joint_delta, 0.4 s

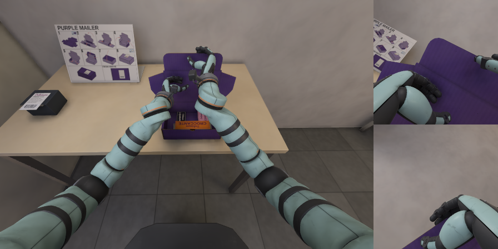R joints 49 10 -25 98 -26 -55 141, 653 -27 1097, 78 62 0, 58 -74 35, 29, tips 12 19 104, 18 60 105, 4 61 106. L joints 43 15 -27 101 3 -58 131, 635 13 995, 60 -76 -24, -80 -60 -8, 27, tips 13 -19 104, 18 -60 105, 4 -58 105. Torso joints 214. Base. Head 0 42. Camera 160 0 1330, 62 0 -78, 0 -100 0

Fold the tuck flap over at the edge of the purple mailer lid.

R471498491529489493501499t500500500m500498499 L503500500494501502500501t500500500i500500500m500497501 B500500500 E499500
